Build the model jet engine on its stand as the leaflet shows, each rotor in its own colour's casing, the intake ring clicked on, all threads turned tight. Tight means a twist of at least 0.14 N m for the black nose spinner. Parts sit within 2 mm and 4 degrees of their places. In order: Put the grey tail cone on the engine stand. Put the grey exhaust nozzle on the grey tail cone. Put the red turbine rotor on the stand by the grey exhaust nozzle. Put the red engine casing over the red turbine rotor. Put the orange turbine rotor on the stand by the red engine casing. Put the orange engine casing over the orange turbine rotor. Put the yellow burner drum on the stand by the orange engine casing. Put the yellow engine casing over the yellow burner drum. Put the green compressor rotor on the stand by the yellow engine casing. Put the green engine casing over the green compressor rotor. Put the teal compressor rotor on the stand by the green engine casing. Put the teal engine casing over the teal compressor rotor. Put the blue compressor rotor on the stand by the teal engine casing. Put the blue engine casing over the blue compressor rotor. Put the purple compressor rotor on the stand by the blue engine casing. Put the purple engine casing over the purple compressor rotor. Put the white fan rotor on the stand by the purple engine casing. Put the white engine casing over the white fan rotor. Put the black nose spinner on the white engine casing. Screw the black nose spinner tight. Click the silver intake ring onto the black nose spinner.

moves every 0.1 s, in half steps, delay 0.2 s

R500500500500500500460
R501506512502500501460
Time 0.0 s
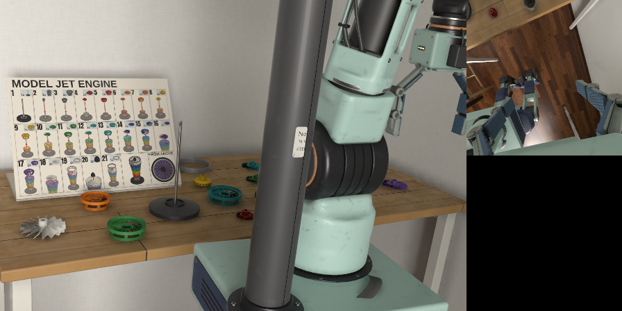C518 R592563491500600500593500537138e551469418

R501518531505498503460
R497532555507498504460
R497542576511498503460
R500546585513496502460
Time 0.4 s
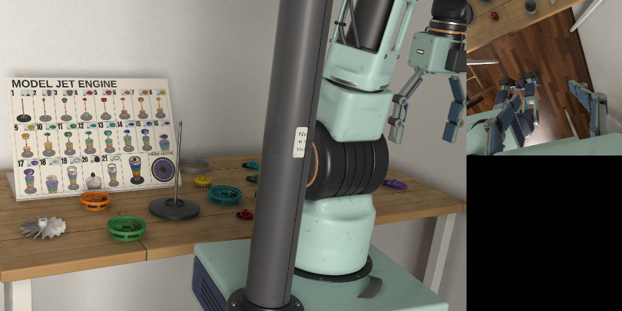C518 R592565496498600502593501538106e549469422

R503550589516496504460
R503552591516496506470
R503552589516496506500
R499552590516496506500
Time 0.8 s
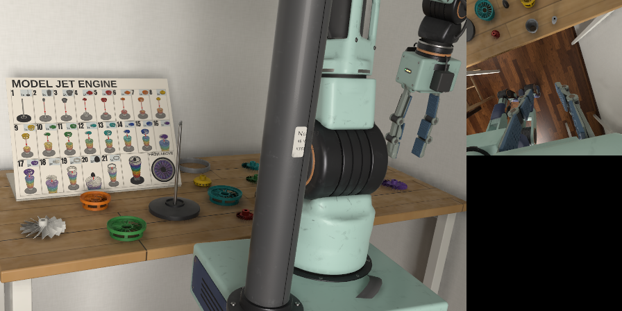C518 R592576515494599511592501540048e538471448

R499552590516496506500
R499552590516496506500
R499552590516496506500
R499552590516498506500
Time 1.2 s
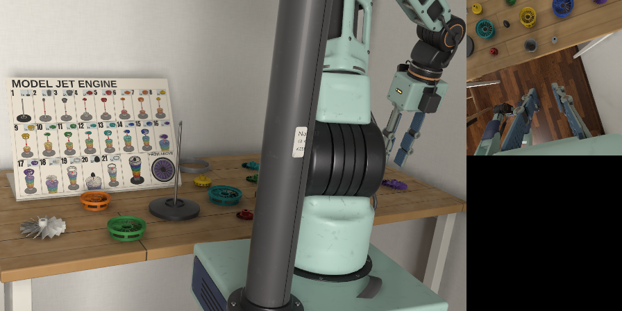C518 R592588534489597521590501543040e538478468

R499552590516498506500e522546562
R498550588514496506500
R497550588514496506500
R499552590516496506500
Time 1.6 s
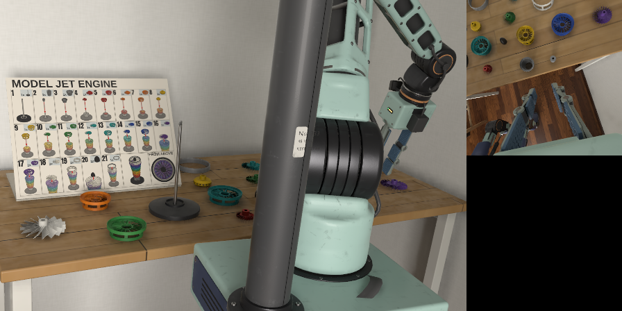C518 R592599554484594530589501545040e543488483

R498552588517496508500
R499552582515498508500
R497554570512498505500
R498548551509498504500e519548530
